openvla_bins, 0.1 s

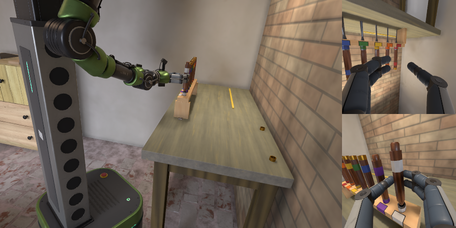R 69 -179 988, 95 -5 31, 30 40 -86, 16, tips 0 -17 144, 12 16 146, -12 16 146. L -89 -238 1244, 89 8 46, -38 -43 82, 35, tips 0 27 146, 12 -26 146, -12 -25 147. Base. Camera 1181, 8 -92 -39

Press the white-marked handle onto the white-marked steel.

128 132 130 128 128 128 2 128 128 128 128 128 128 128 128 128 128 128 128 128 128 128 72 128 128 128 128 128 128 128 128 128 128 128 128
